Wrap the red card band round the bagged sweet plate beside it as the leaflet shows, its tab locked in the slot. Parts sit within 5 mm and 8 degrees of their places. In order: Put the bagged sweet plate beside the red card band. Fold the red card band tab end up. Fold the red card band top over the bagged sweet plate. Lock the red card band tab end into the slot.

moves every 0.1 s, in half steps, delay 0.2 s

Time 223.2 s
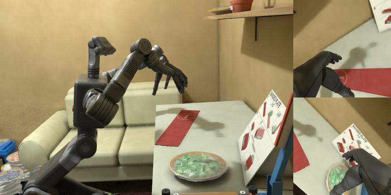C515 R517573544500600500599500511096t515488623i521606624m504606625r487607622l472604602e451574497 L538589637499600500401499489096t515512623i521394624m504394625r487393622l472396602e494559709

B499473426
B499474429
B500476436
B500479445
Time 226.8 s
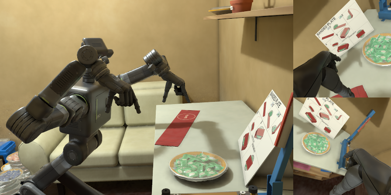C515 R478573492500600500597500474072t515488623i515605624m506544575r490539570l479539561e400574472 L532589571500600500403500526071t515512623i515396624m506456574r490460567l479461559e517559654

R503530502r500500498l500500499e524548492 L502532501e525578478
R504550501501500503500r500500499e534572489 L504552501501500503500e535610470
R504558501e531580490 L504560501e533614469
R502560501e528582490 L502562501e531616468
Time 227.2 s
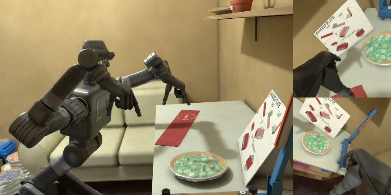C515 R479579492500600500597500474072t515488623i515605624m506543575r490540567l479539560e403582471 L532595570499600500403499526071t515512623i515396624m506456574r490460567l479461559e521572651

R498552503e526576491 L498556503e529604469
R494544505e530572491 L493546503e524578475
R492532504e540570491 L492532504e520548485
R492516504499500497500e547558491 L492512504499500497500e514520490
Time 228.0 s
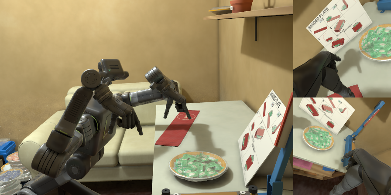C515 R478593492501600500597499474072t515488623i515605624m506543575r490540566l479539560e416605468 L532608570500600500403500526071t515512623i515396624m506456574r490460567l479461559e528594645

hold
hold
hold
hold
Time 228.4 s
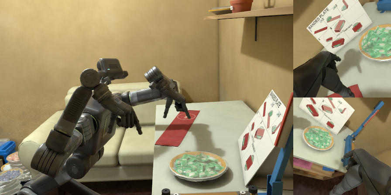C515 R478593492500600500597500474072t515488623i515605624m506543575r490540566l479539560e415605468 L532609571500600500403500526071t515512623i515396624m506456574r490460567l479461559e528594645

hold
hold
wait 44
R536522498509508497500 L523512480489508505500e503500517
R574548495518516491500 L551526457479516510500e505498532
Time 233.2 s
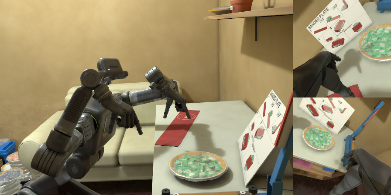C515 R478593492500600500597500474072t515488623i515605624m506543575r490540566l479539560e415605468 L532609571500600500403500526071t515512623i515396624m506456574r490460567l479461559e528594645

R598568491525520488500 L570534446475520512500e507518529
R599566493526522486500 L573532446472522512500e508540513
R597566493526522486500 L569534445470522511500e509558501
R597566493526522486500 L569536445470520511500e506560492
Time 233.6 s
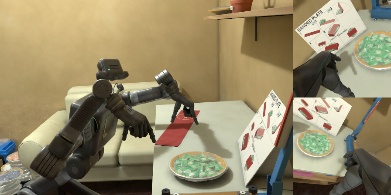C515 R495604491507599515593499463072t515488623i515605624m506543575r490540566l479539560e414608468 L543614560491599486407497538071t515512623i515396624m506456574r490460567l479461559e530597650

R597568493526520486500 L570536444470520511500e502558482
R595566492525520485500 L567538444473520511500e500554476
R588568495523520487500 L562544448473520511500e497554472
R580570496521518487500 L554550452477518509500
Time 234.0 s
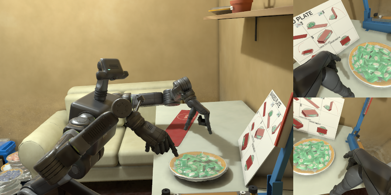C515 R514618489518594530587499450072t515488623i515605624m506543575r490540566l479539560e418612468 L556622548480593471414497551071t515512623i515396624m506456574r490460567l479461559e530608647

R557576502514512490500 L535558466484512506500
R533576508506508495500 L513564477491506503500
R513550509502504497500 L501544491
R505518506
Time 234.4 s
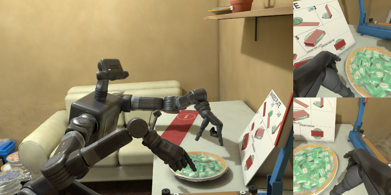C515 R527633489526589538582501442072t515488623i515605624m506543575r490540566l479539560e421617468 L564633540472589463419499559071t515512623i515396624m506456574r490460567l479461559e529617642

hold
hold
R499498502
hold
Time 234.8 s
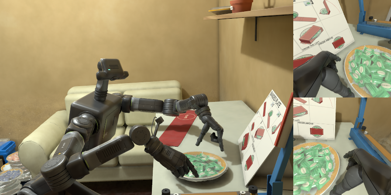C515 R528635490527588538581500442072t515488623i515605624m506543575r490540566l479539560e421617468 L564635540472588462419500559071t515512623i515396624m506456574r490460567l479461559e529619642

hold
R498494503 L498496503
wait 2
L498496503
hold
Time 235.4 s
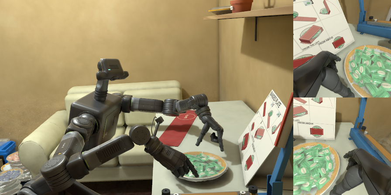C515 R528635490527588538581500442072t515488623i515605624m506543575r490540566l479539560e421617468 L564635540472588462419500559071t515512623i515396624m506456574r490460567l479461559e529619643

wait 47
R499520504 L497520501
R503544507502500501500 L497544498498498499500
R503558509 L495558494
R507550512 L492550490
R509530516 L489530488
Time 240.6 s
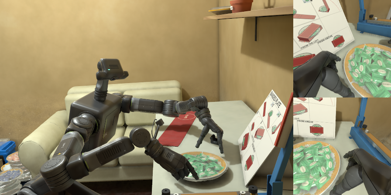C515 R528641491527588539581501442072t515488623i515605624m506543575r490540566l479539560e420619468 L563641539473588461418500558071t515512623i515396624m506456574r490460567l479461559e529623643

R511514520 L486514485
R511502520 L486502485
R509500518 L488500489
R505496513e512500501 L490498490
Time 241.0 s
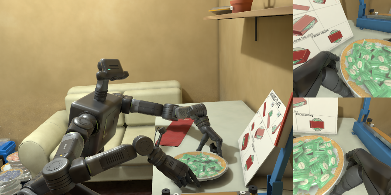C515 R530647493527588539581501442072t515488623i515605624m506543575r490540566l479539560e422621468 L562647537473588461418500558071t515512623i515396624m506456574r490460567l479461559e528626641

R505496513e510498500 L490498490i501498499
R505492511t504501500 L490494493t503500500
R505488511i503500501 L489488495
R502476511t507501501 L489476495t505499501i503497500e500480493
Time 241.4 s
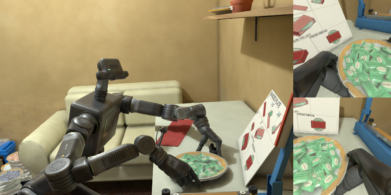C515 R531647494527588539581501442073t511487622i513606623m506543575r490540566l479539560e423620468 L561647535473588461418500557072t512513622i513396624m506456574r490460567l479461559e528626640

R502462511t507500501i504499501 L491464496t505499501
R500454510t507501501 L491456496t506499501i504496499
R500460510i504498501 L491460496t508498501i504498500
R503472509t507503501i504497501 L492470494t509498501
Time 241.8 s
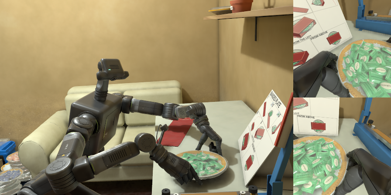C515 R532643494527588538581501441075t512486622i514607623m506543575r490540566l479539560e424619468 L561643535473588461418500557073t511513622i514394623m506456574r490460567l479461559e528622640

Rt507503501 Lt509498501
Rt507503501i504498501 Lt509499501i503502501
Rt508502501
Lt509499501i503503502
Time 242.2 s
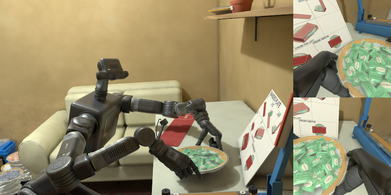C515 R532639494527588539581501441072t514488623i515605623m506543575r490540566l479539560e425619468 L561639535473588461418500557073t513512623i515391622m506456574r490460567l479461559e528621640

Rt508502501 Lt510498501
Ri503497501 Li503503502
Ri503496502 Lt511497501i503504502
Ri503495502
R502494511i503494502
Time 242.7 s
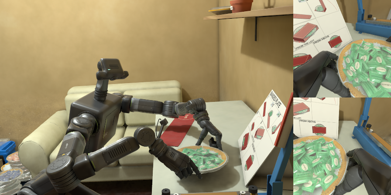C515 R531639494527588539581501442072t515487623i515605623m506543575r490540566l479539560e425619468 L561639536473588461418500557074t514514622i516393623m506456574r490460567l479461559e528621640

Ri503493502 Lt511496501
Rt508504501i503493502 Li502504501
Rt507504501i503493502 Lt511496501
Rt507505501i503493502 Li502503501
Ri503492502 Lt511496501
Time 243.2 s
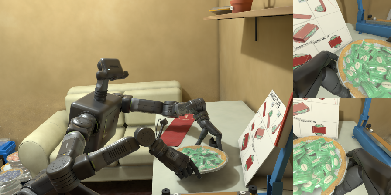C515 R531639494527588539581501441071t516487622i515602624m506543575r490540566l479539560e425619468 L561639536473588461418501558072t516513622i516396624m506456574r490460567l479461559e528621640

Rt506505501i503492503 Lt510495501
Rt505503500i503491502 Lt508495501
Rt504503500i503490503 Lt507495501
Rt503502500 Lt504494501i502501500
Rt502502500 Lt502494501
Rt501502500 Li502502501
Lt501495501i502503501
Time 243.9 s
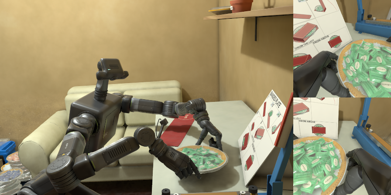C515 R532639494527588539581501441068t516490622i515601625m506543575r490540566l479539560e425619468 L561639535473588461418500558072t515512622i515395624m506456574r490460567l479461559e528621640

Rt501502501 Lt505496501i502505502 B499502500
Rt502503501 Lt506497501i503507502 B498504500
Rt504501500 Lt504496502i503508503 B498505500
Ri503495501 Lt506496502i503509503 B498506500
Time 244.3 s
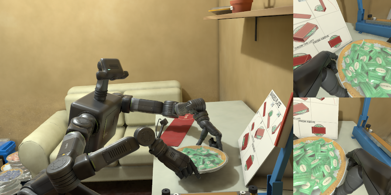C515 R532639494527588538580501441066t515490622i515598626m506543575r490540566l479539560e425619469 L561639536473588461418500557071t512512621i515396624m506456574r490460567l479461559e528621641

Rt504501500 Lt507495502i503509503 B497507500
Ri503496501 Li503510503 B496508500
Ri503497501 B496509500
Lt502494502i504510503 B496509500
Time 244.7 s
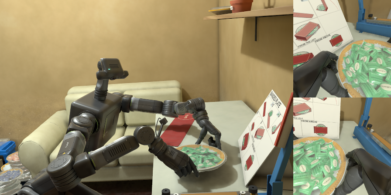C515 R531639498527588538581501441064t515491622i515596626m506543575r490540566l479539560e424619472 L561639539473588461418500557072t512514621i515398625m506456574r490460567l479461559e528621644

Ri503497501 Lt504494502 B496509500
Lt506494502 B496509500
B496510500
Ri503497501 Lt504493502 B496509500
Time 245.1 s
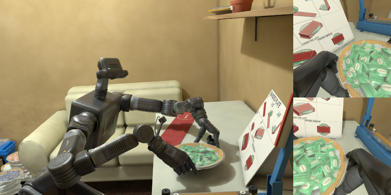C515 R530639502527588538581501441064t515491622i515597626m506543575r490540566l479539560e424619477 L560639543473588461418500557072t512515621i515399625m506456574r490460567l479461559e527621648

Ri503498501 Lt505493502i504509502 B497508500
Lt501493502 B497507500
Lt506493502 B497506500
Lt501493502 B498505500
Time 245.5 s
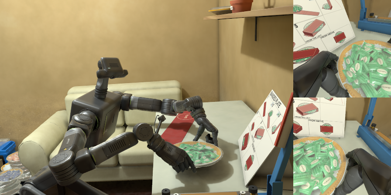C515 R530639506527588538581501441065t515491622i515598626m506543575r490540566l479539560e423619480 L560639547474588461418500557072t513515620i515400625m506456574r490460567l479461559e526621652

Ri503497501 Lt506494502i504508502
Ri503498501 Lt504494502 B499502500
Ri503498500 Lt506494502
Ri503498500 B499501500
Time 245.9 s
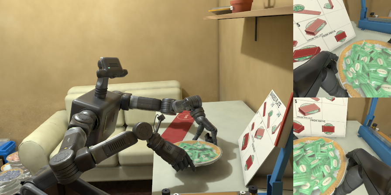C515 R530639508527588538581501441065t515491622i515598626m506543575r490540566l479539560e423619482 L559639549473588461417500556071t512514620i515401625m506456574r490460567l479461559e526621654

Ri503499500 B499502500
Lt506494502 B498504500
Ri503500501 Lt502494502 B498506500
Ri503498501 Lt501494502 B497507500
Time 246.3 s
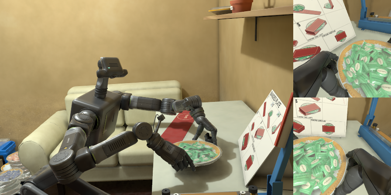C515 R529639509527588539581501441064t515491622i515598625m506543575r490540566l479539560e423619483 L559639550474588461418500557071t513514620i515401625m506456574r490460567l479461559e526621655

Lt505494502 B497508500
B496508500
Lt505494502 B496509500
Lt504494502 B496509500
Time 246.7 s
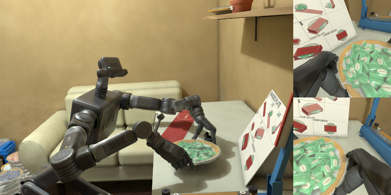C515 R529639512527588539581501441064t515491622i515598626m506543575r490540566l479539560e422619487 L559639553474588461417500556070t513514620i515401625m506456574r490460567l479461559e526621658

B496510500
Ri503498501 L489494495t506494502 B496509500
Lt502494502 B496509500
Ri503497501 B496508500
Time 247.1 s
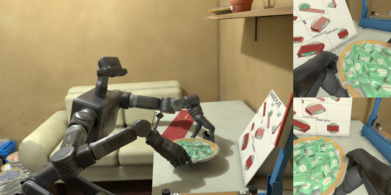C515 R528639516527588539581501441064t515491622i515598626m506543575r490540566l479539560e422619491 L558639558474588461417500557070t513514620i515401625m506456574r490460567l479461559e525621663

Lt506494502 B497508500
B498506500
B498505500
Lt505495502 B498504500
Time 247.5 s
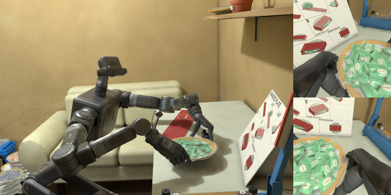C515 R528639520527588538581501441064t515491622i515597626m506543575r490540566l479539560e421619495 L557639561474588461417500556070t513514621i515401625m506456574r490460567l479461559e524621666

Ri503498501 Lt503494502
Lt505495502 B499501500
Lt503494502
Lt505495502 B499502500
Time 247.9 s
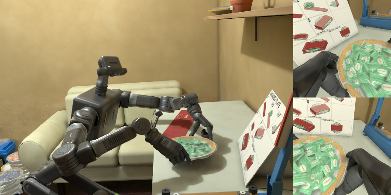C515 R527639522527588538581501441065t515491622i515598626m506543575r490540566l479539560e421619496 L557639563474588461418500557070t513514621i516401625m506456574r490460567l479461559e524621668

Lt503494502 B499504500
Ri503498501 Lt506495502 B498506500
Lt503494502 B497506500
Ri503498500 Lt506495502 B497507500
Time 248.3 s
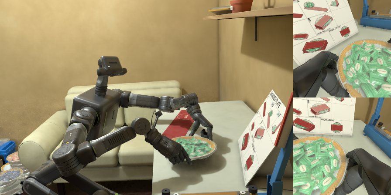C515 R527639523527588539581501441065t515491622i515598626m506543575r490540566l479539560e421619497 L557639564473588461418500557070t513513621i516401625m506456574r490460567l479461559e524621669

B497508500
Ri503499500 Lt504495502 B496509500
Lt505495501 B496509500
Ri503499501 Lt506495501 B496510500
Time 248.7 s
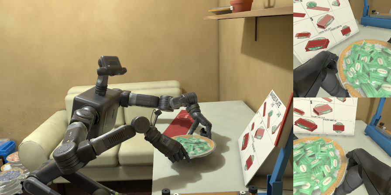C515 R527639526527588539581501441064t514491622i516597625m506543575r490540566l479539560e420619501 L557639567473588461418500557069t513513621i516401625m506456574r490460567l479461559e523621673

B496510500
Ri503497501 Lt504496501 B496509500
Lt504496501 B496508500
Lt501496501i503508502 B496508500
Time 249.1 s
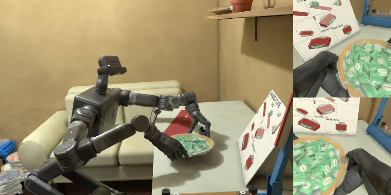C515 R526639531527588539581501441065t514491622i515599625m506543575r490540566l479539560e420619505 L556639572474588461418500557068t514512621i516401625m506456574r490460567l479461559e523621677

Lt505496501 B497507500
B498506500
Ri502497501 Lt504497501 B498504500
Lt505497501i502508502 B499503500
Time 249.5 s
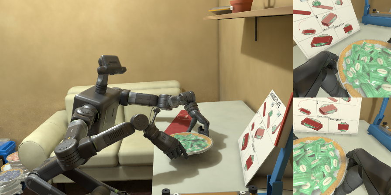C515 R525639534527588538581501441064t514491622i515597626m506543575r490540566l479539560e419619509 L555639576474588461418500557068t513511622i516401625m506456574r490460567l479461559e522621680

hold
Lt501496501
Ri503496501 Lt505497501 B499501500
B498503500
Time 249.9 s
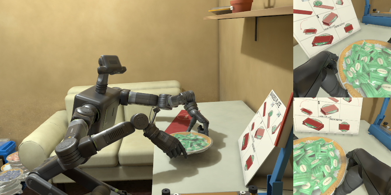C515 R525639536527588539581501441064t514491622i515597626m506543575r490540566l479539560e419619509 L555639577473588461418500557068t513511622i515401625m506456574r490460567l479461559e522621681

Lt507498501i503508502 B498505500
B497506500
Lt505498501 B497507500
Lt506498501 B497508500
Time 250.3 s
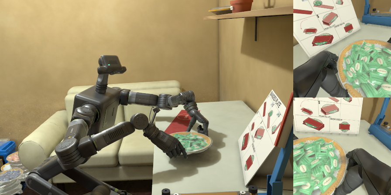C515 R525639537527588539581501441064t514491622i515596626m506543575r490540566l479539560e419619511 L555639578473588461418500557067t513511622i515401625m506456574r490460567l479461559e522621683

Lt504497500i503508502 B496509500
Ri504496501 Lt506498500 B496509500
Lt505497501 B496509500
Lt504498501 B496509500
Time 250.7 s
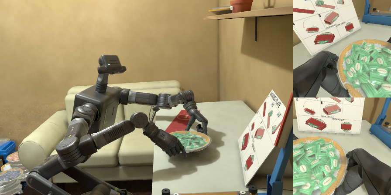C515 R525639541527588539581501441064t514491622i515596626m506543575r490540566l479539560e418619515 L554639582473588461418500557066t512510622i515401625m506456574r490460567l479461559e521621687

Lt505497502 B496509500
Lt507497501 B496509500
B496508500
Ri503496502 B497508500
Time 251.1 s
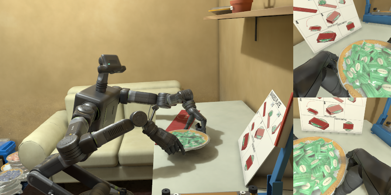C515 R524639545527588539581501441064t514491622i516596626m506543575r490540566l479539560e417619520 L554639586473588461418500557067t511511622i515402626m506456574r490460567l479461559e521621691

B497507500
B498505500
Ri503494501 B499503500
Ri503494501
